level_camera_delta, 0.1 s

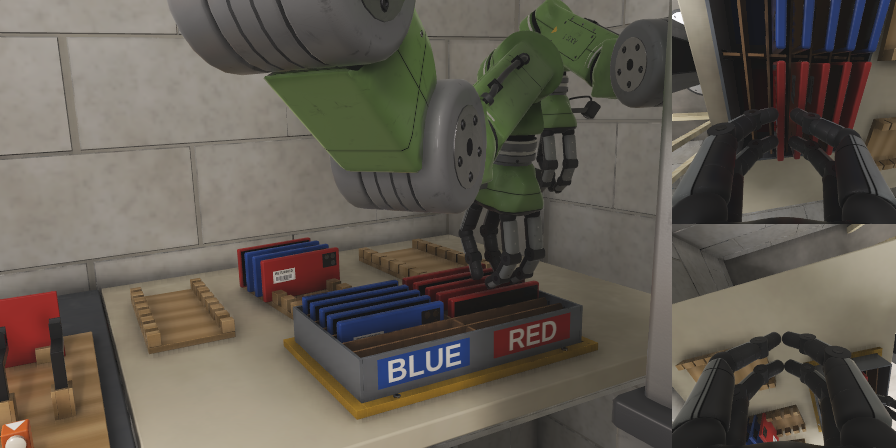R 347 146 978, 0 100 0, 21 0 -98, 0, tips 18 -10 144, 18 6 145, -18 8 145, -18 -8 144. L 198 220 734, -6 99 14, -41 -16 90, 12, tips 18 14 146, 18 -14 145, -18 -14 145, -18 14 146. Base. Camera 317, -1 20 98, 100 4 0

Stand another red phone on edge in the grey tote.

R500500500500500500499t500513494i500483490m500483490r500517490 L474495520500499500502t500500500i500500501m500499501r500502501
